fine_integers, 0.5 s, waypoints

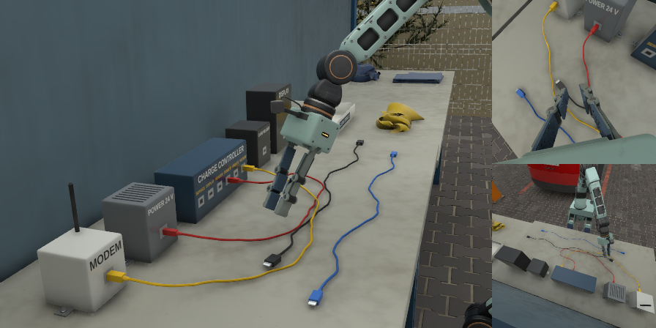R 555 378 959, 30 40 -87, 80 -60 0, 29. Base. Camera 235 1278 1345, 37 -88 -31, -92 -38 -4
55484,37803,95884,-25313,-12731,-6745,2874,0,0,0

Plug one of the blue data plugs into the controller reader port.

44405,52586,93757,-19503,-18971,-5175,2875,-6,-4,-1
